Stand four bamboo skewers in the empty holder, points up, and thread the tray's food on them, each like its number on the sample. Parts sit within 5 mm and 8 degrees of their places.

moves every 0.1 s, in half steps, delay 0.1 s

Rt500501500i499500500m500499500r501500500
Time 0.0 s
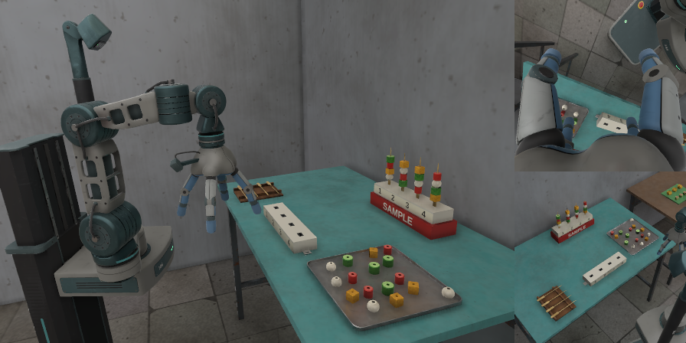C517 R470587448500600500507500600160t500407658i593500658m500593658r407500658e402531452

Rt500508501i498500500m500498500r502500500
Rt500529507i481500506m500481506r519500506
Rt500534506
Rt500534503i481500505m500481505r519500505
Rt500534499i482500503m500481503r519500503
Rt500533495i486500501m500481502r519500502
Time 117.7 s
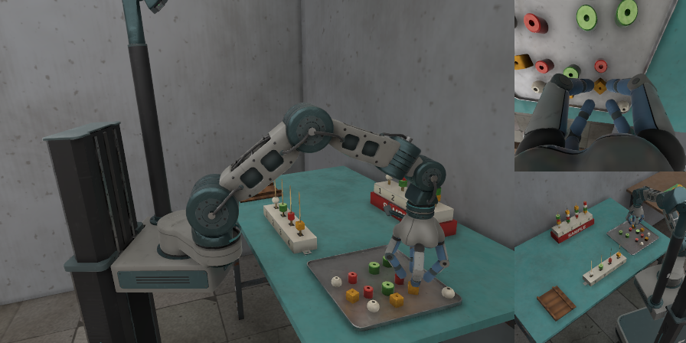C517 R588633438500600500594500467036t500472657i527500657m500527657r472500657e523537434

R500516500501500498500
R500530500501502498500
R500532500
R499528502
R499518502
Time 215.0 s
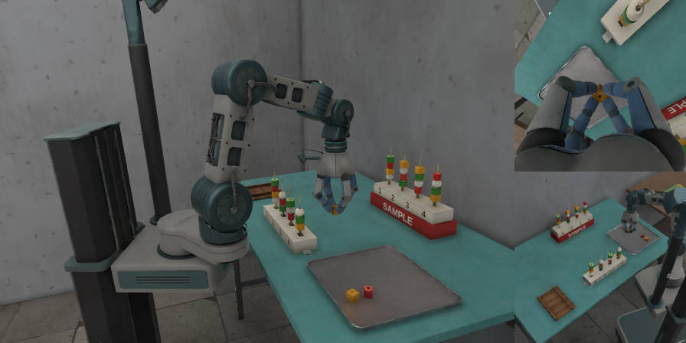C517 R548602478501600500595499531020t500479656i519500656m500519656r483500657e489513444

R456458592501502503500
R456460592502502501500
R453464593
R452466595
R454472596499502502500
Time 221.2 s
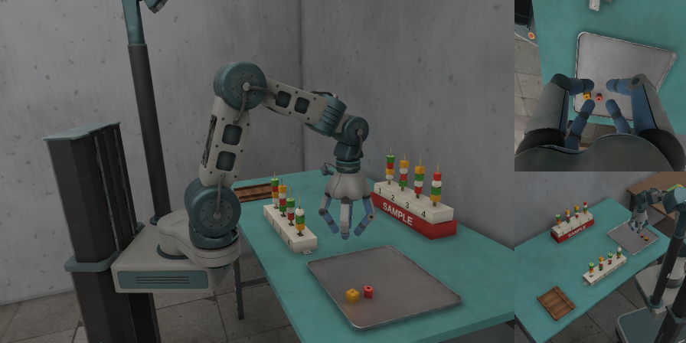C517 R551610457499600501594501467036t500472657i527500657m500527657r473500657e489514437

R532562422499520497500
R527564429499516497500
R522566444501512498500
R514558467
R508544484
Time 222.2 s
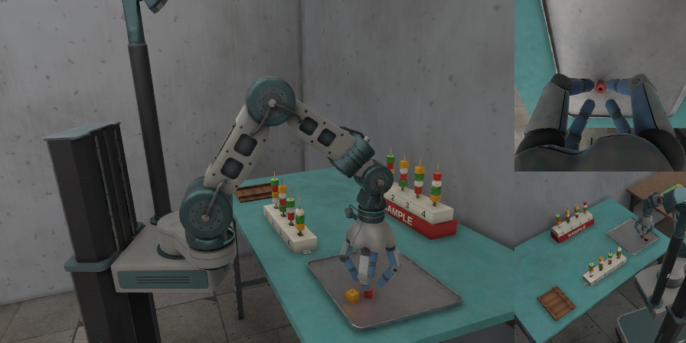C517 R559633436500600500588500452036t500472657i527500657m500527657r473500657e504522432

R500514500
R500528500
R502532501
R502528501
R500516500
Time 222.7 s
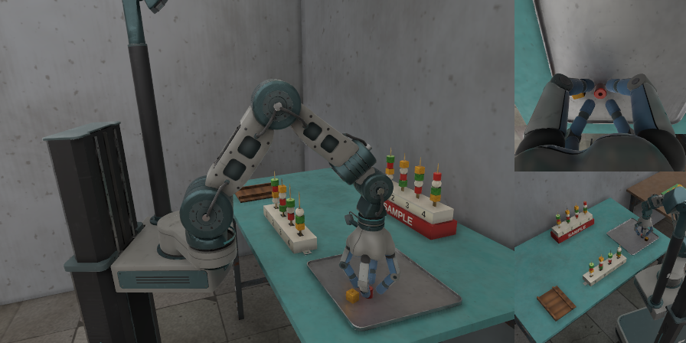C517 R560638436500600500588500452036t500472657i527500657m500527657r473500657e507524432

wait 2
R500500500
Rt500504500i495500500m500496500r505500500
hold
Rt500505500m500496500
Rt500505500i495500500m500496500r505500500
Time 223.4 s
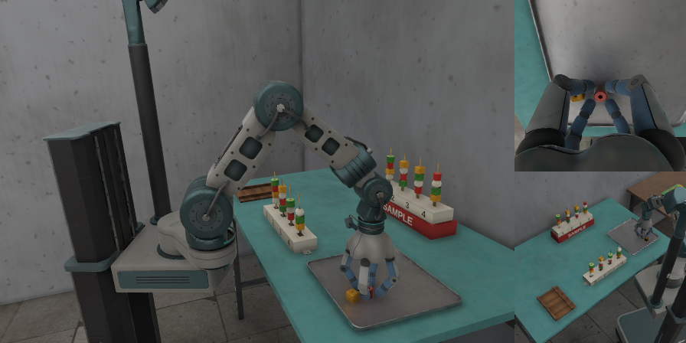C517 R560640436500600500588500452031t500475657i524500657m500525657r476500657e508525432

Rt500505500m500496500r504500500
Rt500501500i498500500m500499500r502500500
Rt500504498i493500497m500493497r507500497
Rt500501499i498500499m500498499r502500499
Rt500504498i493500497m500494497r506500497
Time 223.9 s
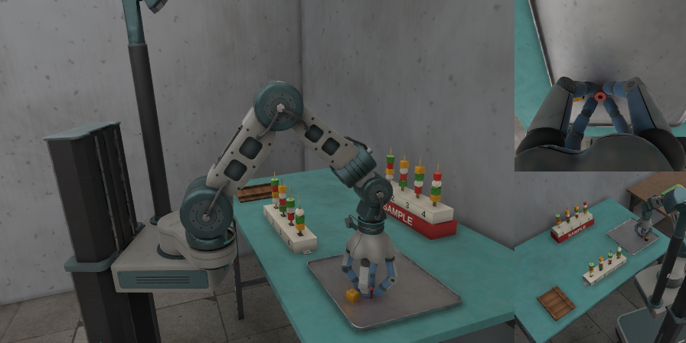C517 R560640436500600500588500452021t500480657i520500657m500521657r480500657e508525432

Rt500505498i491500496m500493497r508500496
R500496500
R500478500r508500497
R499456502i493500497
R495432511
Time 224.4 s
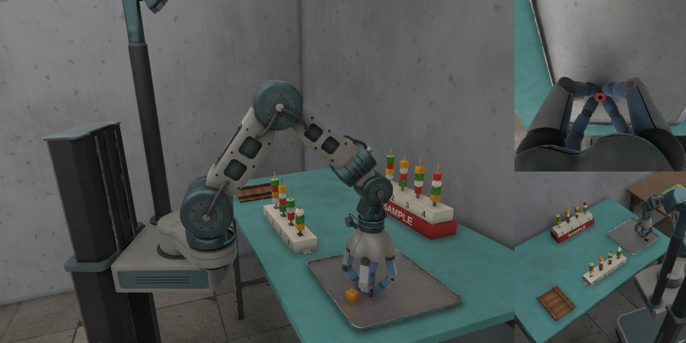C517 R560638436500600500588500452018t500482656i518500657m500519656r482500656e507524432

R489416526
R477420551
R465432570
R461442581
R460444583
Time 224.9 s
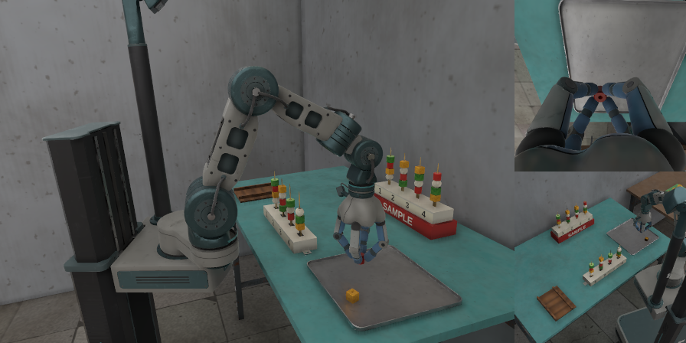C517 R555619446501600500588500452018t500482656i518500657m500519656r482500657e494516435

R460444585
R460444585
R460446585
R460446583
R460446583
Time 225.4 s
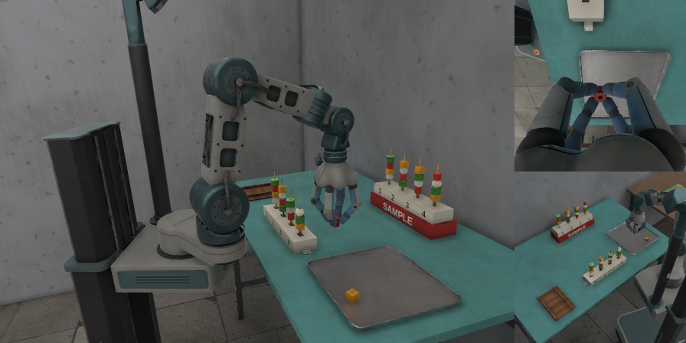C517 R544604468500600500588500452018t500482656i518500657m500519656r482500657e484512439

R460446585
R459448587
R459450587
R461456586
R461466581
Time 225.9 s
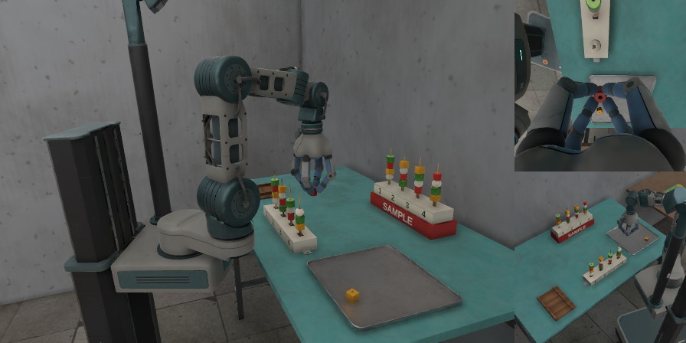C517 R533590491500600500587500452018t500482656i518500657m500519656r482500657e481511443

R469478565
R479490546
R488498523
hold
hold
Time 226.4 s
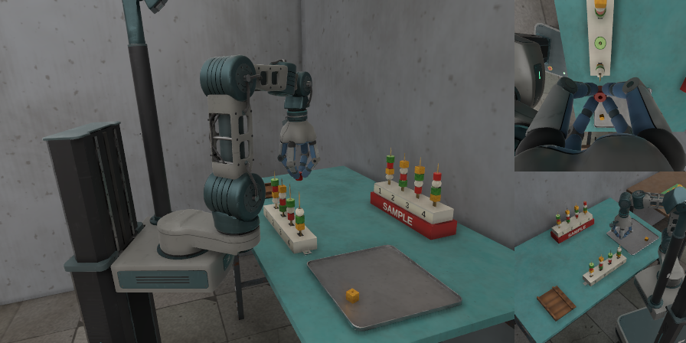C517 R526584506500600500588500452018t500482656i518500657m500519656r482500657e483511448

hold
hold
hold
hold
R500520500
R502540501
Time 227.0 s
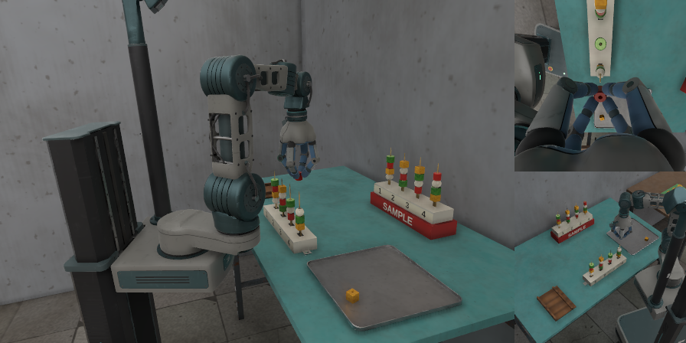C517 R526584506500600500588500452018t500482656i518500657m500519656r482500657e483511448

R500546500
R500546500
R500556500
R500566500
R498562499
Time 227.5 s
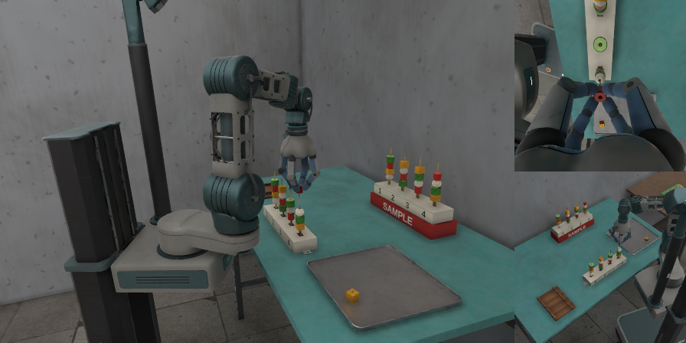C517 R526597506500600500588500452018t500482656i518500657m500519656r482500657e485511451

R498548499e512510508
R498524499
R499508497
hold
hold
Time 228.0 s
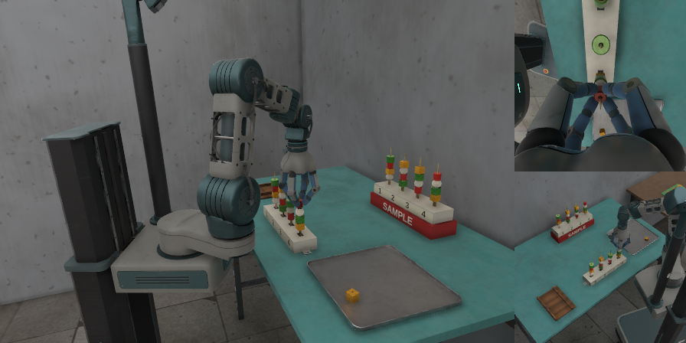C517 R526607506500600500588500452018t500482656i518500657m500519656r482500657e487512453

hold
hold
Rt500503499m500495498r506500497
R500502500t500501500i497500499m500498499r503500499
Rt500499500i501500500m500501500r499500500
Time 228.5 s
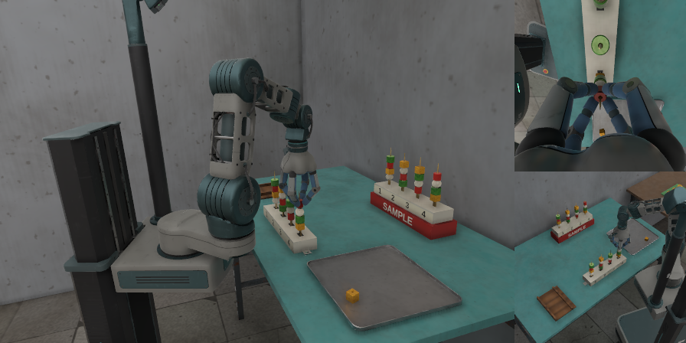C517 R526607506500600500588500452018t500482656i518500657m500519656r482500657e487512453

R500498500t500497500i503500500m500503500r497500500
R500478500t500495500i505500500m500505500r495500500
R500454500t500493500i508500500m500507500r492500500
R502424492m500505501
R506412479500498500500t500496501
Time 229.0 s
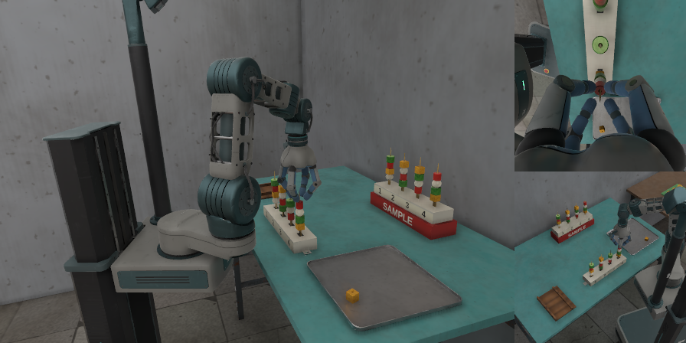C517 R526601506500600500588500452030t500475657i524500657m500525656r476500657e486512451

R515446447498490499500m500502501
R525492419498478499500
R528524409499468502500
R526536412499464502500
R526544417500462500500
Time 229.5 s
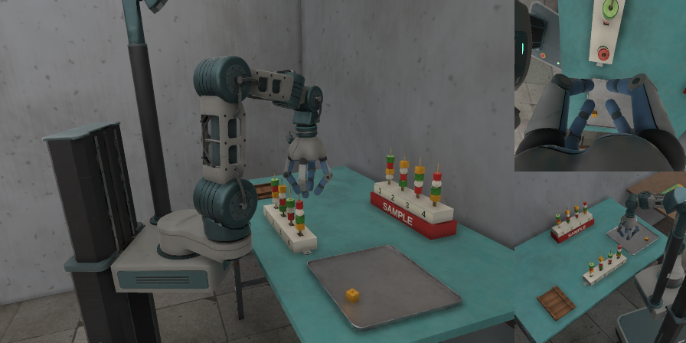C517 R531594488500600500595500468036t500472658i527500657m500527657r473500657e480511442

R525544419500460500500
R525544419498460499500
R525546419498460499500
R525546419500460500500
R525544419501460498500
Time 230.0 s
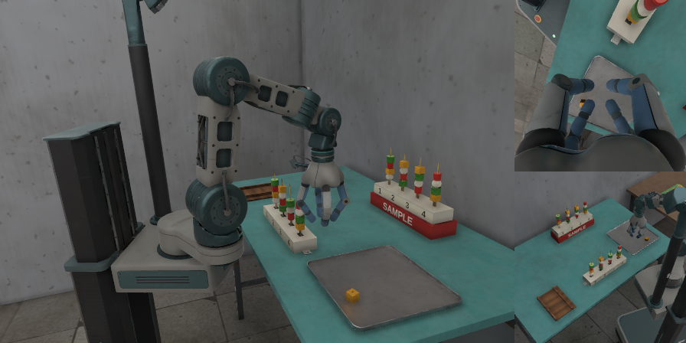C517 R538607467499600500600501504036t500472658i527500657m500527657r473500657e480511437

R525544419499460497500
R525546419498460499500
R527546420498462499500
R526546421500462500500
R523552427500464500500
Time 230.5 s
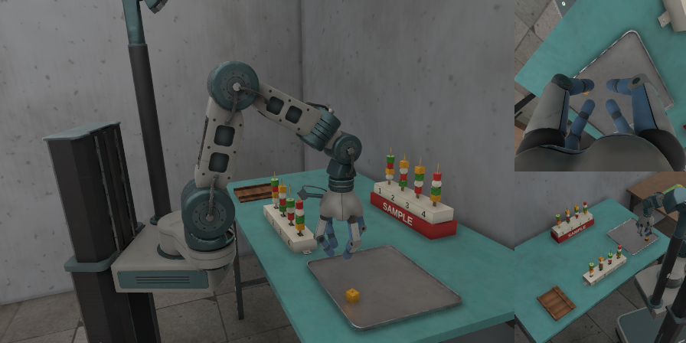C517 R545619445500600500592500539036t500472658i527500657m500527657r473500657e486514433

R522560435499470497500
R513558457499482497500
R505546480
R501526494
hold
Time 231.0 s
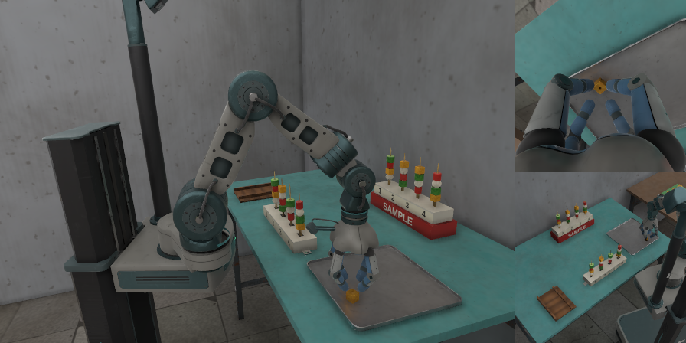C517 R549633433500600500583500555036t500472658i527500657m500527657r473500657e496518430

hold
hold
hold
hold
R501516503e507510499
R500530504e516516499
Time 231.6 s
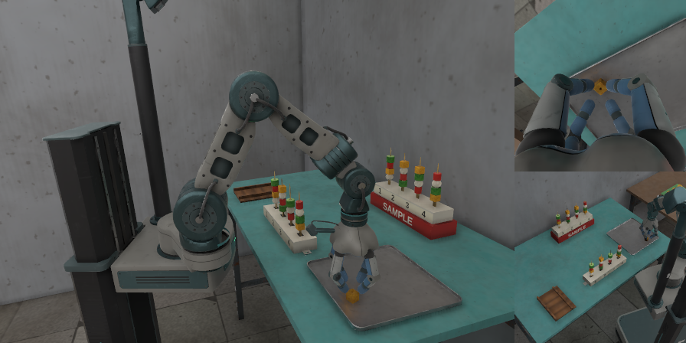C517 R549633433500600500583500555036t500472658i527500657m500527657r473500657e496519430

R501534503
R500528500500500500500
R499516502
hold
R500500500
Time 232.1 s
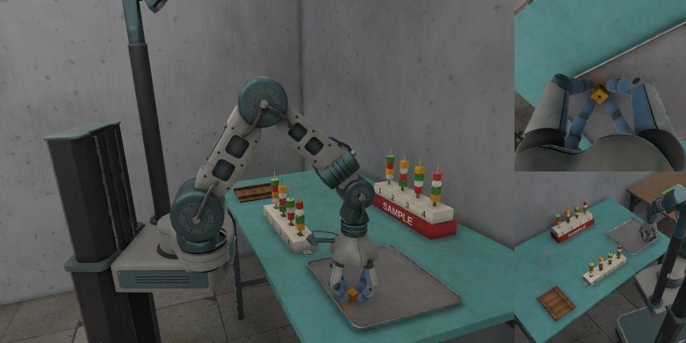C517 R549640434500600500583500555036t500472658i527500657m500527657r473500657e500522430

hold
Rt500505500i496500500m500495500r504500500
hold
Rt500505500
Rt500505500i496500500m500495500r504500500
Ri496500500m500496500r504500500
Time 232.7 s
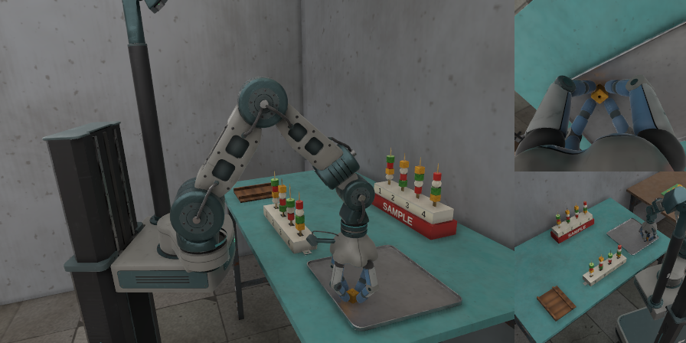C517 R549640434500600500583500555027t500477658i524500657m500523657r476500657e500522430

Ri496500500r504500500
Rt500502499i499500499m500498499r501500499
Rt500505497i495500497m500493496r505500497
R500496500t500506496i494500496m500491495r507500496
R500478500t500505497i494500497
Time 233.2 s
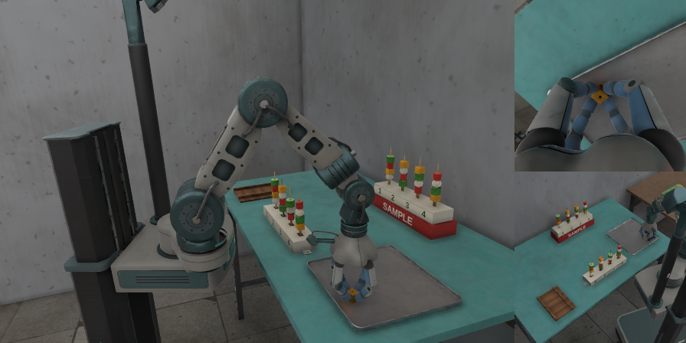C517 R549640434500600500583500555021t500480658i521500657m500521658r479500657e500522430

R498454504t500504499i496500499m500493498r505500498
R495428515t500503500i498500500m500495499r504500499
R490412533500502500500i497500499m500495498
R484418559500506500500t500504498i496500498m500494497r506500498
R477432582499508502500i494500498m500493497
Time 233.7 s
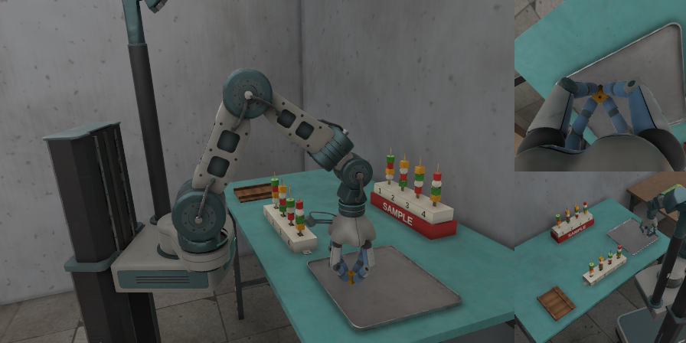C517 R548626437500600500584500555018t500482657i519500656m500519657r479500656e491516430

R471442593499510502500t500505498m500493497r507500497
R470444595500510500500t500504498i494500498
R470444595502510501500
R472444596501510503500
R472446596501510503500
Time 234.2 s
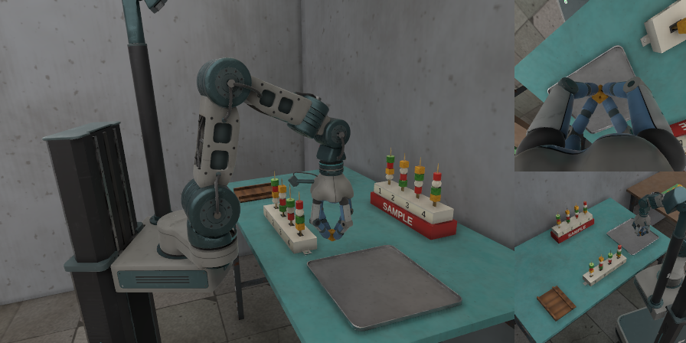C517 R540609460501600500588499547017t500482657i519500656m500518657r480500656e481512436

R472446596502510501500
R470446595500510500500
R472448596500512500500
R471452597502512501500
R470458599502510501500
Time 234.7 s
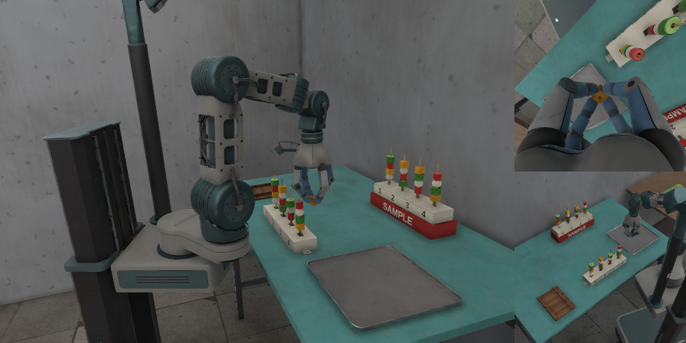C517 R533596483501600499592500539017t500482657i519500656m500518657r480500656e480511440

R469464601499510502500
R468470605499510502500
R468478605502508501500
R469484597503506499500
R477492576
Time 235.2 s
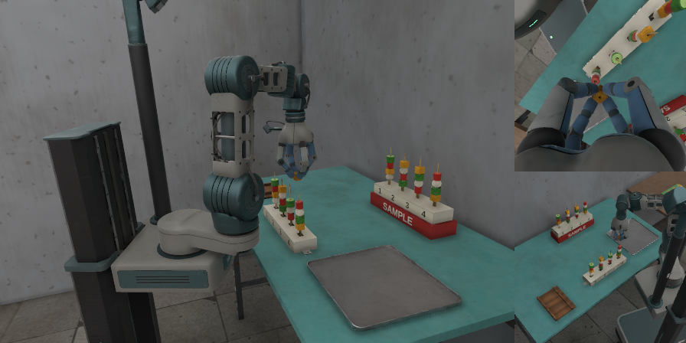C517 R524585513500600500596500529017t500482657i519500656m500518657r480500656e486511453

R484498555500502500500
R491500527t500503499i496500497m500494497r505500497
Rt500502499i497500498m500496498r504500498
R501500498502500501500
hold
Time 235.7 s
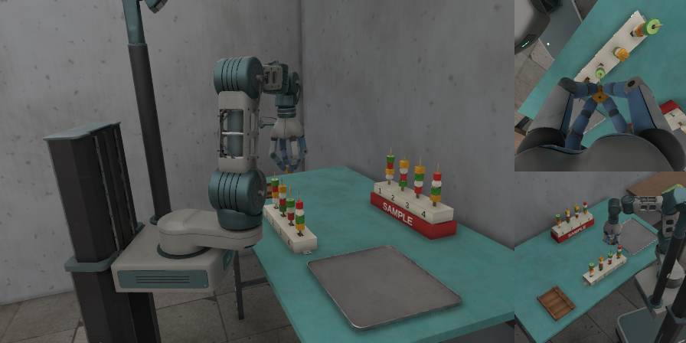C517 R520584525500600499596500527017t500482657i519500656m500518657r480500656e488511461

hold
hold
hold
hold
R500520500
R500540500
